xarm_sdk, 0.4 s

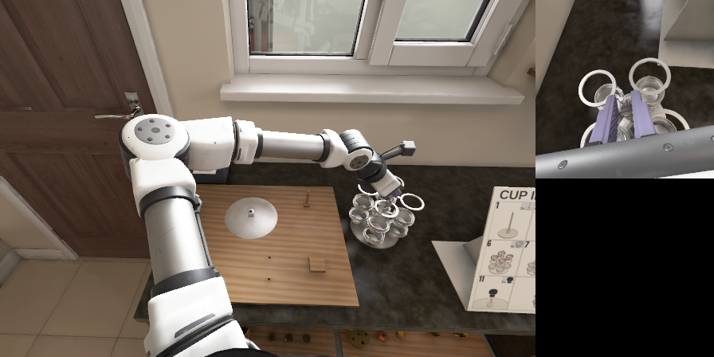R 613 -452 173, 2 -71 -71, -100 -3 0, 18. Base. Head -15 43. Camera 250 -22 640, 71 -19 -68, -26 -97 0
arm.set_servo_cartesian([613.3, -452.4, 172.7, -179.6, -45.1, -88.6])
arm.set_gripper_position(138)
base.move(0.0, 0.0, 0.0)
head.move(-15.1, 42.9)

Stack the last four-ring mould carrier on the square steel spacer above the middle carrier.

arm.set_servo_cartesian([613.0, -452.8, 161.6, -179.4, -44.7, -88.8])
arm.set_gripper_position(246)
base.move(-0.1, -0.1, 0.0)
